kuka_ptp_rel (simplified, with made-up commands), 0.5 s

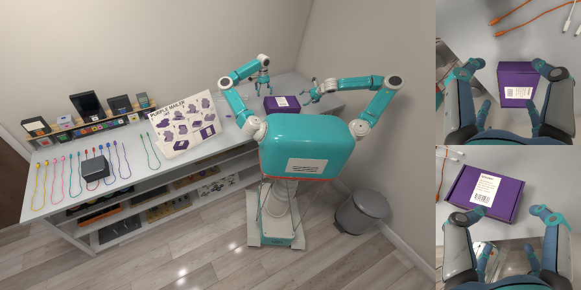R joints 118 69 -86 132 -100 63 27, 444 -122 177, 57 26 -78, -21 -88 -44, 92, tips 0 -53 123, 52 0 123, 0 52 123, -52 0 123. L joints 99 56 -60 91 109 -99 -68, 487 171 195, 1 -16 -99, 63 77 -12, 100, tips 0 56 123, 56 0 123, 0 -57 123, -57 0 124. Torso joints 296. Base. Camera -779 401 973, 68 5 -73, 7 -100 0

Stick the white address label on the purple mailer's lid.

END
